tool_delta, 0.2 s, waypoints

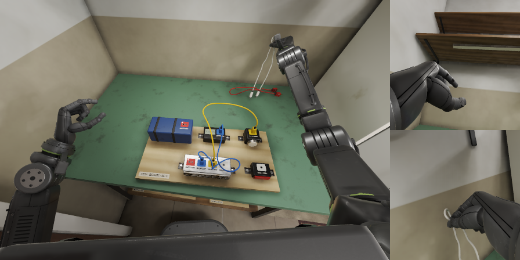R 337 286 674, -32 42 85, 83 -31 46, 0, tips 13 36 106, 15 44 106, 6 38 53, -8 36 47, -18 35 42. L -273 293 292, 68 16 72, 36 78 -52, 15, tips 13 -20 105, 13 -59 105, 6 -37 62, -8 -34 55, -18 -33 50. Base. Head -3 53. Camera 532, 0 80 60, 100 0 0

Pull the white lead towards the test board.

R551519475499502498500t501516494i502484493m500499501r500500500l500500500 L500500500500500500499i500500500m500501500r500500500l500500500 B500500500 E501500
